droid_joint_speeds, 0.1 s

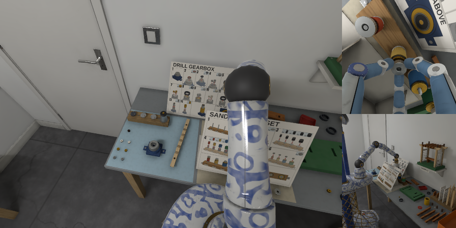R joints -17 47 -34 89 30 53 37, 578 -53 113, 0 0 -100, 45 -89 0, 20, tips 0 -18 146, 15 9 146, -16 9 146. Torso joints 582. Base. Camera 14 166 780, 61 13 -78, 20 -98 0

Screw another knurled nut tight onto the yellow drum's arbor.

[-0.28, 0.14, -0.44, 0.04, 0.42, 0.09, 1.93, 0.96, 0.000, 0.000, 0.000, 0.000, 0.000, 0.000, 0.000, 0.000, 0.000, 0.000, 0.000, 0.000, 0.00]
